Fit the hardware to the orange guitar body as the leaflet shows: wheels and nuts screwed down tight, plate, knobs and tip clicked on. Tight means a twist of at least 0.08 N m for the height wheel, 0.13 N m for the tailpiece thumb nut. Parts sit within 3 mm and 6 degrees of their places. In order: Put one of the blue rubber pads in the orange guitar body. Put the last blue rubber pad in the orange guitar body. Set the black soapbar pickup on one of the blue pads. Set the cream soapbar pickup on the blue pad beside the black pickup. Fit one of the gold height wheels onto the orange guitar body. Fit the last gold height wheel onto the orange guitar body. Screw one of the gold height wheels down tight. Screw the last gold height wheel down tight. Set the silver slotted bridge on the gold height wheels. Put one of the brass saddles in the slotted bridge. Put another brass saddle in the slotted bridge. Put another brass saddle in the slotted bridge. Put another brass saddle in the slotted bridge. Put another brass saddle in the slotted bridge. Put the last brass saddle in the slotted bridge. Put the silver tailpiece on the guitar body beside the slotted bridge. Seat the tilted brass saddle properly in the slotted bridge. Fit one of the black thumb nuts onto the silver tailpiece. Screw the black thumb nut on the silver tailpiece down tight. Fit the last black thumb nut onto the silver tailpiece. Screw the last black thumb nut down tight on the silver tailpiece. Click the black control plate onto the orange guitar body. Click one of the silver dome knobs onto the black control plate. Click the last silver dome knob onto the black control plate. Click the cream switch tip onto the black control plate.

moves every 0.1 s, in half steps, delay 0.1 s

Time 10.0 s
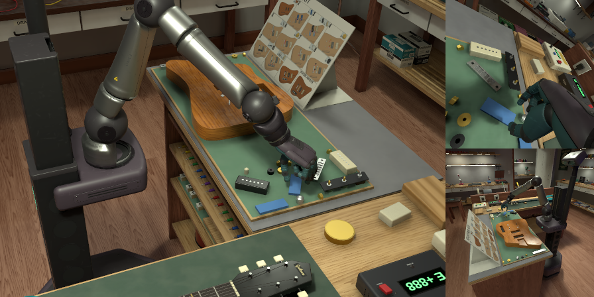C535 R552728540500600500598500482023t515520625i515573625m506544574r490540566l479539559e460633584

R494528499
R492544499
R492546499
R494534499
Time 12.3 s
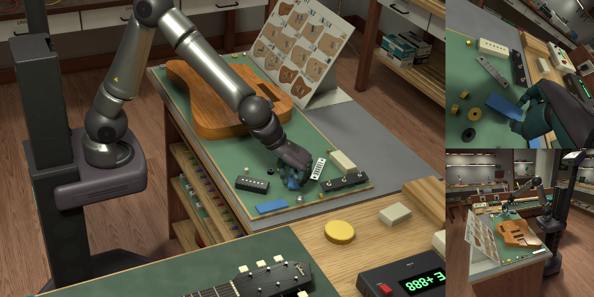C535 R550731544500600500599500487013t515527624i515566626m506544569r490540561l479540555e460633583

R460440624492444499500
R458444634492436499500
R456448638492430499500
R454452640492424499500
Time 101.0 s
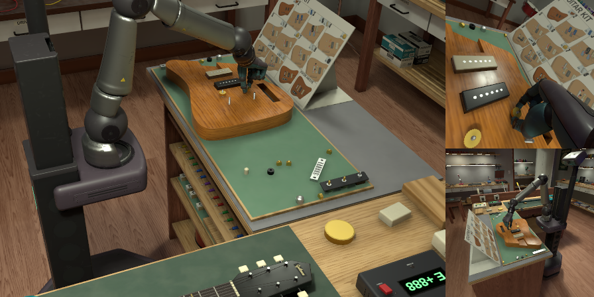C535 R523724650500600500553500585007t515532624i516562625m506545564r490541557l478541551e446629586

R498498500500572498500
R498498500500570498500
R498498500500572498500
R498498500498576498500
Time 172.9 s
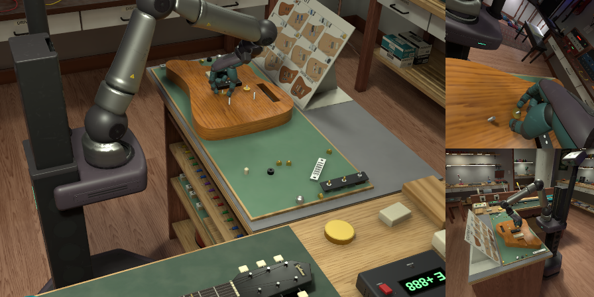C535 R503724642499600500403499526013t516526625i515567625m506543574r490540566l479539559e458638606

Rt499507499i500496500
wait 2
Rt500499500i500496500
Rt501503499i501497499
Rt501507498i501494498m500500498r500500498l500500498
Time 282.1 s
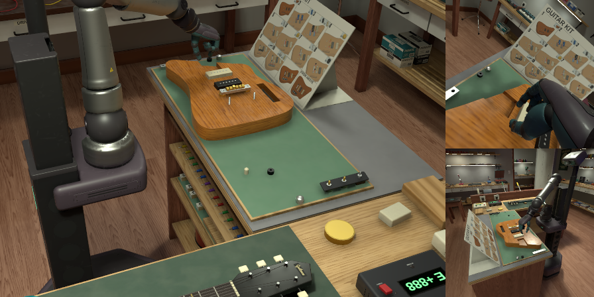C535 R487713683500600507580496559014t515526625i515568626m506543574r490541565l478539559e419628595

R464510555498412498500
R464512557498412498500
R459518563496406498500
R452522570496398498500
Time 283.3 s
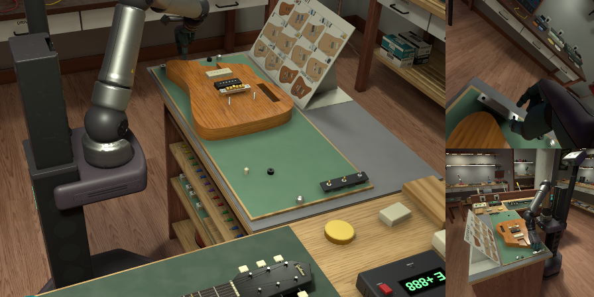C535 R468727712500600500460500592014t515526625i515568626m506543574r490541565l478539559e444638617

hold
R500518498
R500538500
R498548500
R498542500
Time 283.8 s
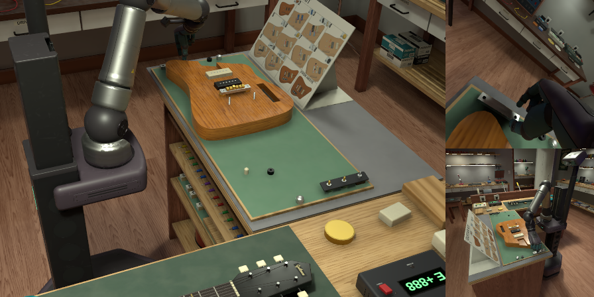C535 R468729713500600500461500592014t515526625i515568626m506543574r490541565l478539559e445639618

R498526500
R500512498
hold
hold
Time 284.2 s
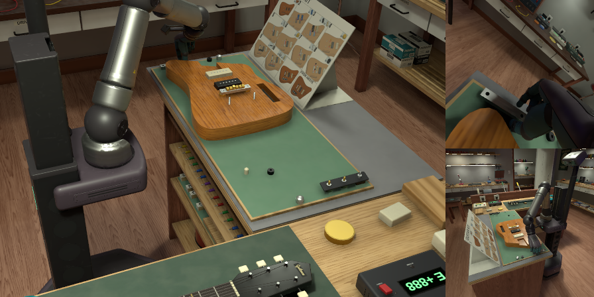C535 R468735713500600500461500592014t515526625i515568626m506543574r490541565l478539559e447641620

hold
Rt500505500i500494500
hold
Rt499505500i500493500
Rt500505500i501493500
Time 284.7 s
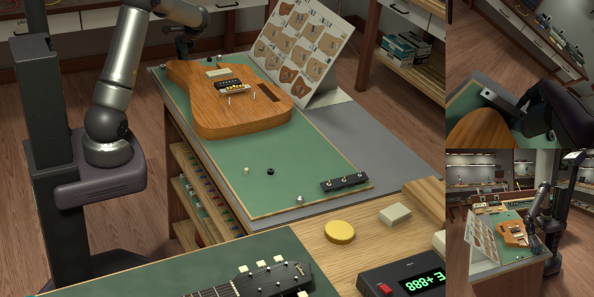C535 R468735713500600500461500592008t515530625i515563626m506543574r490541565l478539559e447641620

Rt500501499i501496499
Rt500508498i501491497m500500499
Rt501515495i502484494m500500497r500500497l501500498
Rt502521493i503480492
Rm500500497l501501497
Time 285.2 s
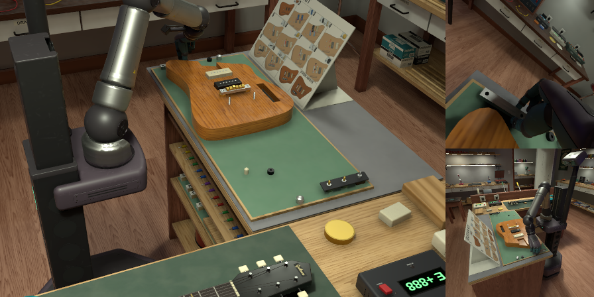C535 R468735713500600500461500592005t515532624i516560626m506544573r490541565l478539559e447641620

Rt502520493i504479492m500500497r499500497
Rm500500497l500500498
Rm500500497r500500497l500500498
hold
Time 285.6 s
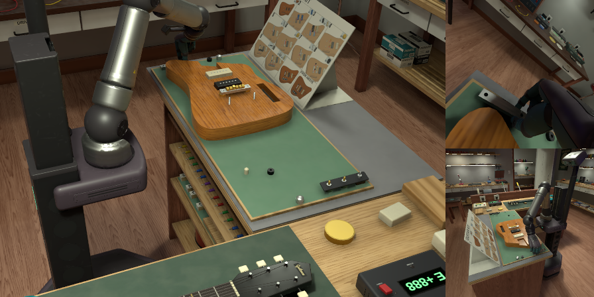C535 R468735713500600500461500592004t515532624i518559626m506544569r490541561l479540556e447641620

Rm500500497r500501497l500501498
hold
Rt503520493m500500497r500501498l500501498
R500496498
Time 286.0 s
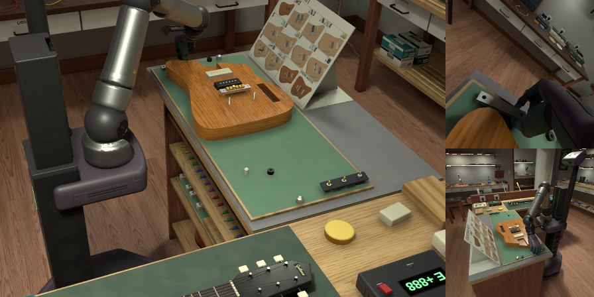C535 R468735713500600500461500592004t515532624i518559626m506544565r490541558l478541553e447641620

R506496501t504520493m500501498r500501498l500501498
R515496504
R521498506
R523498505
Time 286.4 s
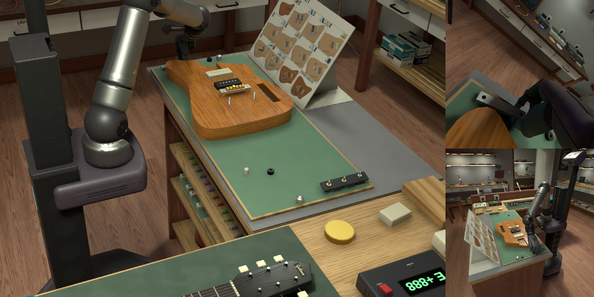C535 R469735714500600500461500592004t515532624i518559626m506545563r490542556l478542551e447641621

R523498507
R523498507
R523500507
R521500506
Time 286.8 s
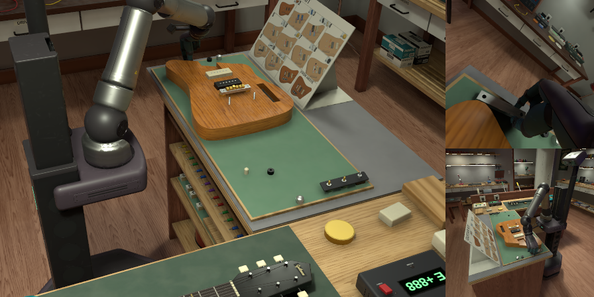C535 R473735715500600500461500592005t516532624i518559626m506545563r490542556l478542551e449643622

R515500504t505520493r499501500
hold
hold
hold
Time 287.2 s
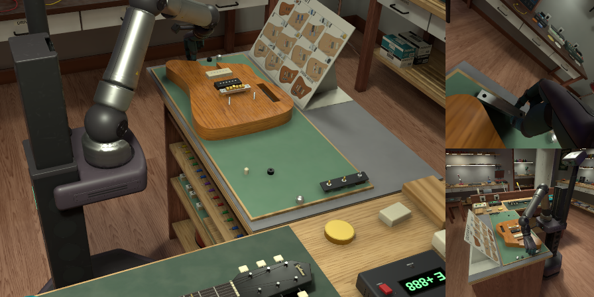C535 R475735716500600500461500592005t517532624i519559626m506545563r490543556l478542551e451644624

hold
Rt502511497i500489496
Rt499500500i500499500
Rt500498500i500502500
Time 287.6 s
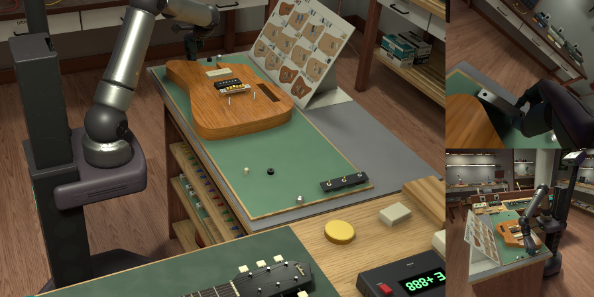C535 R476735716500600500461500592005t517532624i518559626m506545563r489543556l478542551e451644624

Rt500497500i500504500
Rt500493500i500511500m500499503r500499502l500499501
Rt499493499i498511499m500499506r501497503l501497503
Rt498497499i497507499m500500506r500498506l501498506
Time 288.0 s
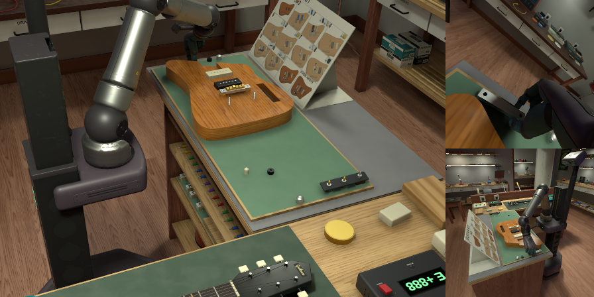C535 R476735716500600500461500592012t517527625i518564626m506544564r490543556l478542551e451644624

Rt499500500i498501500m500500506r500499504l501499503
R491490493502498500500i499499500m500500505l500500502
R478474486502496500500i499498500m500500504r500500502l500500502e480484488
R465458480500492500500
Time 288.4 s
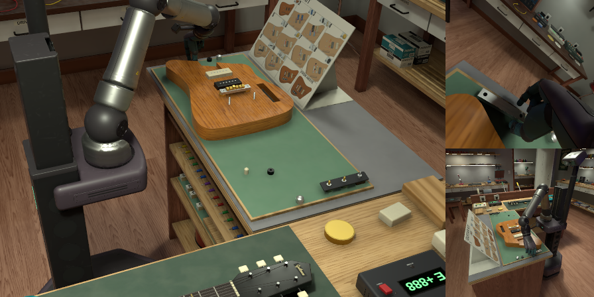C535 R475735716500600500460500592018t516524624i516570625m507544572r490540561l478540556e451644623

R457452477500490500500r500500502
R463458480500490500500r500500502l501500502
R478474486500492500500r500500502
Rr500500502
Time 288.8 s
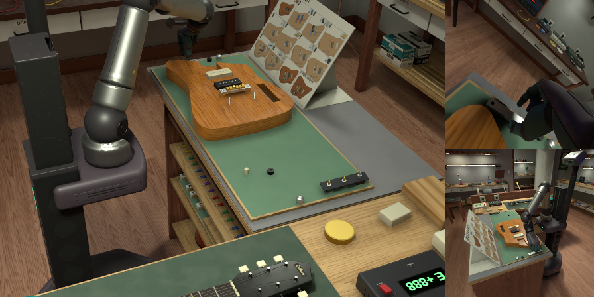C535 R469728713500600501456499590017t516524625i515569625m507544574r490540564l478539558e446640619

R498496496
hold
hold
R498518498500504500500
R500536498500506500500
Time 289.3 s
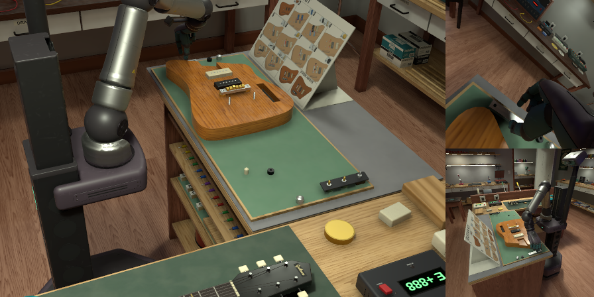C535 R468727713500600500454500589017t516524625i515569625m507544574r490540566l479539559e446639619

R500548498500506500500
R500542498500506500500
R498526496
hold
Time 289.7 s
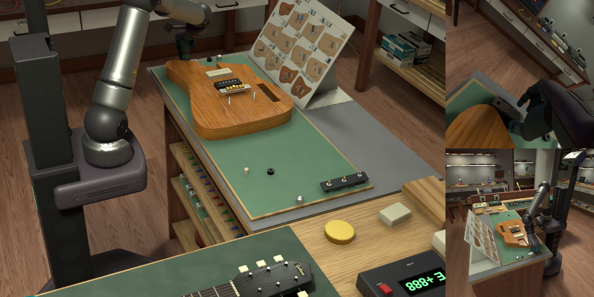C535 R469734713500600500457500590017t516524625i515569625m507544574r490540566l479539559e447641620

hold
hold
R500498498t499505500i500495500
hold
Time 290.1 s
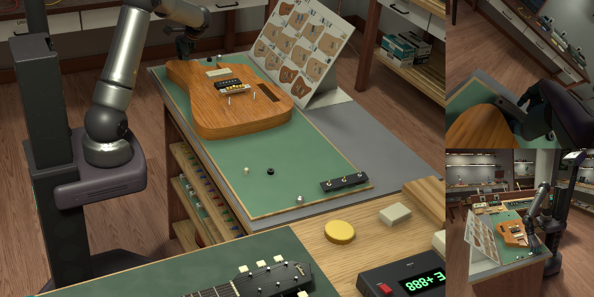C535 R468735713500600500458500591017t516524625i515569625m507544574r490540566l479539559e447641621

Rt499505500i500495500
Rt500505500i500495500
Rt500505500i500495500
Rt500505500i500499500
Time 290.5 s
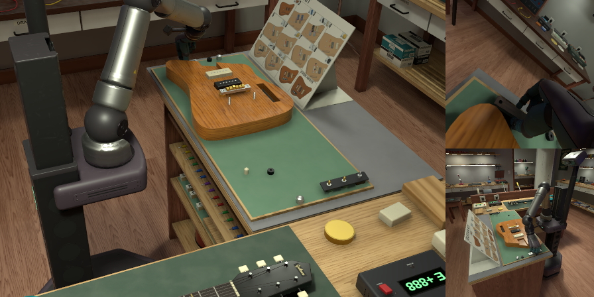C535 R468735713500600500458500591008t515531625i515563626m507544574r490540566l479539559e448641621

Rt501504499i501496499
Rt501508497i501492497m500500498r500500498l500500498
Rt501511496i502488496m500500497r500500497
Rm500500497r500500497l501500497
Rt501512497i502488497m500500497r500500497
Rm500500497r500500497l501501498
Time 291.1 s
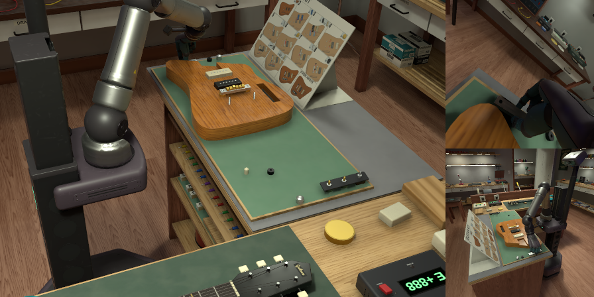C535 R468735713500600500458500591005t515533624i516561625m507544571r490540563l479540556e448641621

Rm500500497r500500497l500500498
hold
Rt501512496m500500497r500501497l500500498
R500486496
R501462494
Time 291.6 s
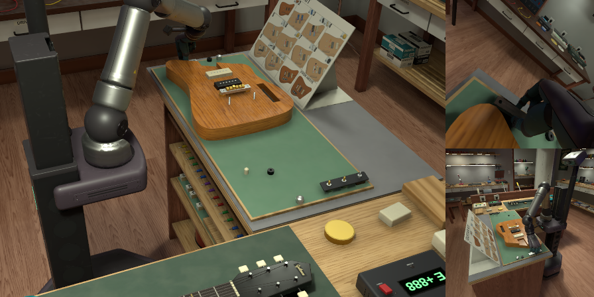C535 R468735713500600500458500591005t515532624i516560626m507544567r490540559l479540554e448641621

R510428481m500500497r500501498l500501498
R522398461
R540388433
R555392407500502500500m500501499r499501499l500501499
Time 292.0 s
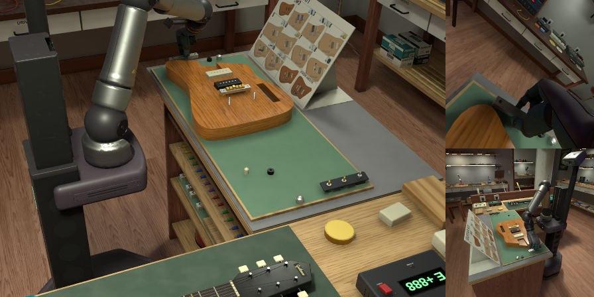C535 R470726710500600500458500591005t515533624i516561626m507544564r490542557l478541551e446638616

R569412385e482468430
R577432372
R582452363
R586468357498502500500
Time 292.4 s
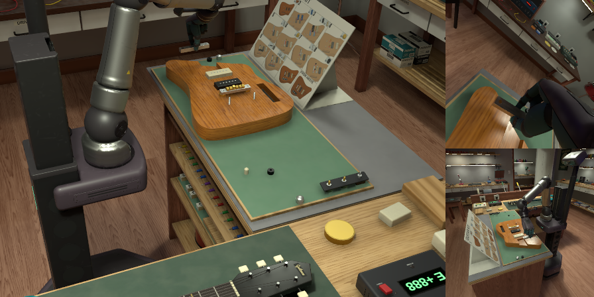C535 R481710693500600501459500591005t515533624i516561626m507545563r490542556l478542551e443632604

R585482355
R585492355
R585502355500502502500
R587512355
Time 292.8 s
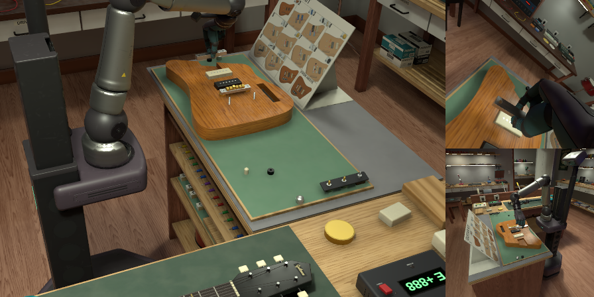C535 R496706670500600500460500592005t515533624i516561626m507545563r490542556l478542551e443630595

R584522357
R580534362e538510497
R568542381
R554548409
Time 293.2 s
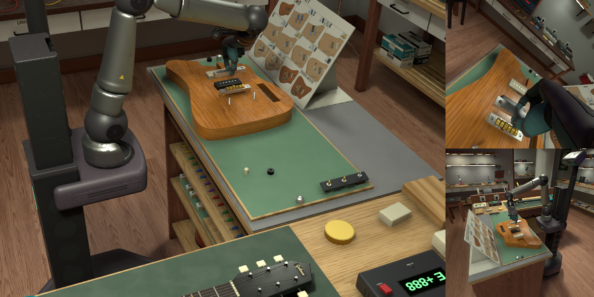C535 R511709646499600501461499592005t515533624i516561626m507545563r490542556l478542551e447630592

R533540442
R517526470
hold
R500500496
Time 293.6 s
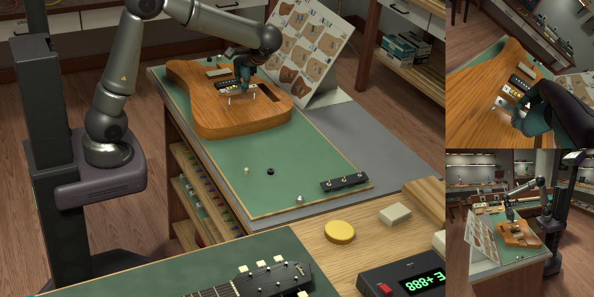C535 R518716634499600500460499592005t515533624i516561626m507545563r490542556l478542551e453632592

R498498498500502498500
hold
hold
R500498498500500500500
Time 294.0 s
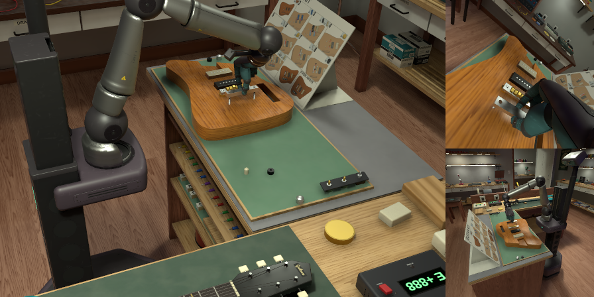C535 R518717634500600500461500592005t515533624i516561626m507545563r490542556l478542551e453632592

Rt502511497i502488496r500501500
R502502498502500504500
R502504500506502503500
R502506500506502503500
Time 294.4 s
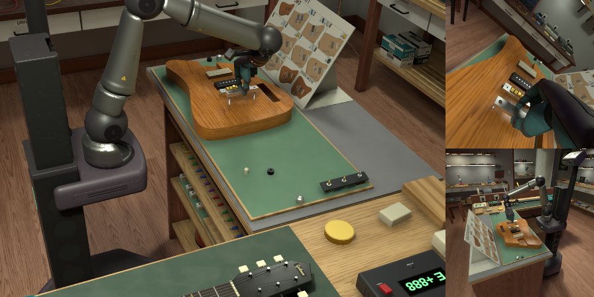C535 R518717634499600500461499592005t515533624i516561626m507545563r490543556l478542551e453632592

R500508498
R498508498
R498508498
hold
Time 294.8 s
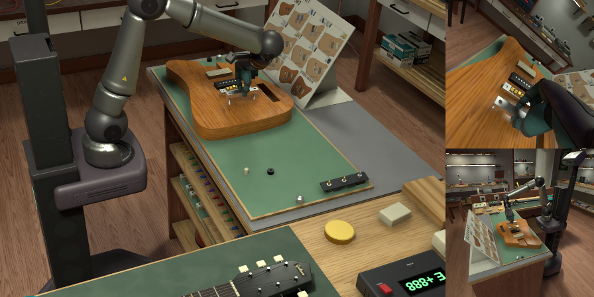C535 R519718634498600503462496592005t515532624i516560626m507545563r490543556l478542551e455633592

hold
hold
hold
R500506498
R500512498
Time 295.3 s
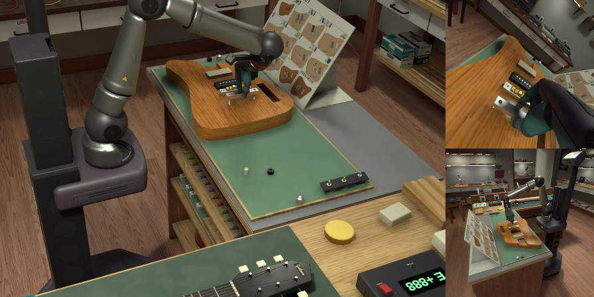C535 R519719634498600503462496592005t515532624i516560626m507545563r490543556l478542551e455633593

R500518498
R498518498
R498518498
R498518498
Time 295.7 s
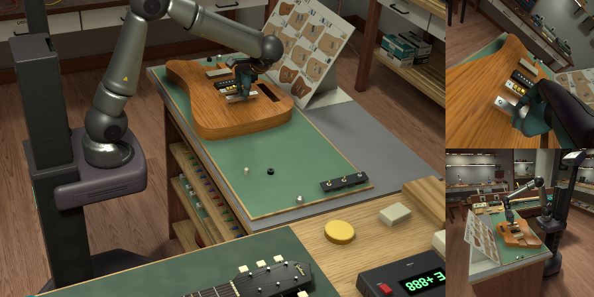C535 R519722634498600503462496592005t515532624i516560626m507545563r490543556l478542551e456633593

hold
hold
hold
hold
Rt501506499i501494498
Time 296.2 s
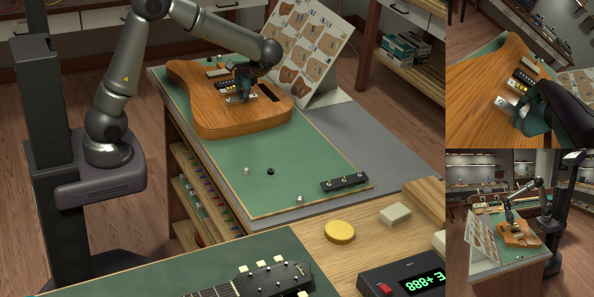C535 R519724634498600503462496592005t515532624i516560626m507545563r490543556l478542551e457634593

Rt501500500i500499500
Rt500498500i500502500
Rt500496500i500504500
Rt500494500i500507500m500500502r500499502l500499501
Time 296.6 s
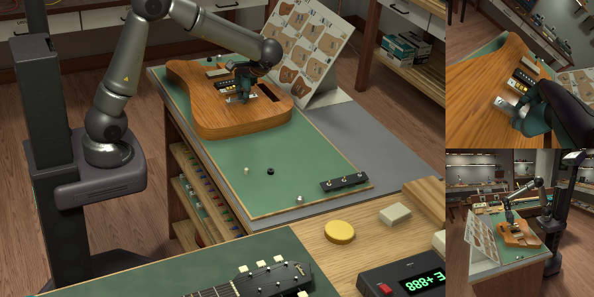C535 R519724634498600503462496592008t515530625i516562626m507545563r490543556l478542551e457634593

Rt500496500i499506500m500497504r501497504l501498505
R500500498i499503500m500498507r500499505l500499504
Rm499499508r500499503l501498504
R500490498m499500506r500500502l501499504
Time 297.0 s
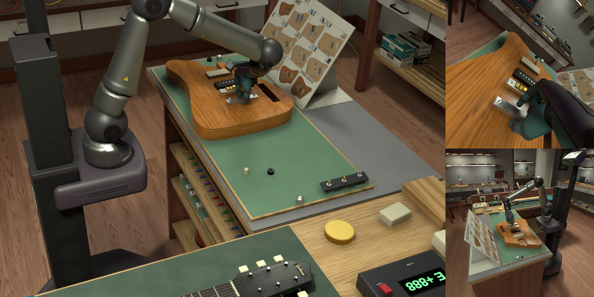C535 R519724634498600503462496592015t515526625i515568626m507543568r490541560l478540555e457634593

R498470498m500500502r500500502l501499504
R498462498m500500502r500500502
R498470498r500500502
Rm500501502r500500502l500500501
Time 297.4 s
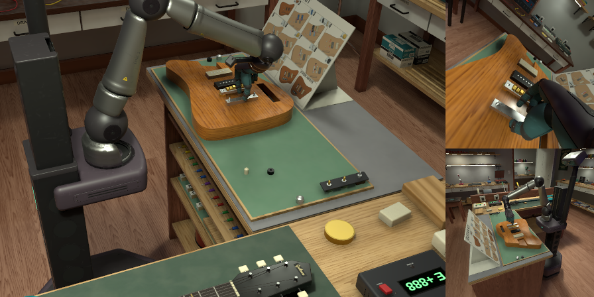C535 R519720634498600503462496592015t515526625i515568626m506543573r490541563l479539559e456633593

Rr500500502
hold
Rr500499501
R498498498t500506500i500494500r500499501
R495486507
R490476517498500500500i500493500
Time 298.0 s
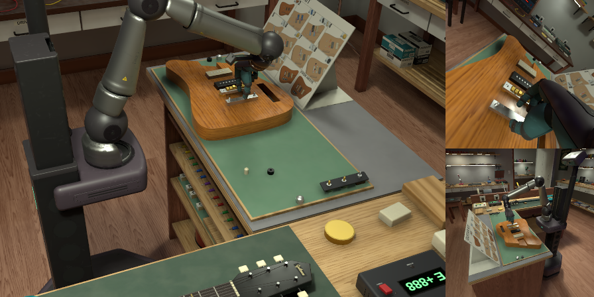C535 R519719634498600503462496592013t515527625i515567626m506544574r490540566l479539560e455633592

R478472537496498498500t500505500i501494500
R470480554496496497500t500503499i501495499
R469490558496496497500t500508498i501491497m500500498r500501498l500501498
R472498552t500502500i499500500m499500500r500501500l501500500
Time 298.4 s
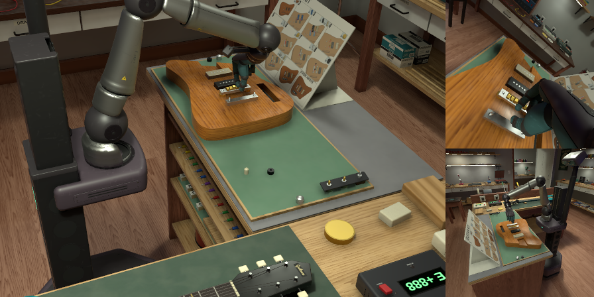C535 R516715639498600501461498592002t515534624i516559626m506544574r490540566l479539560e452632593

R482500532i499502501m500500501r500500501l500500501
Rm500500501l500500501
Ri500501500
hold
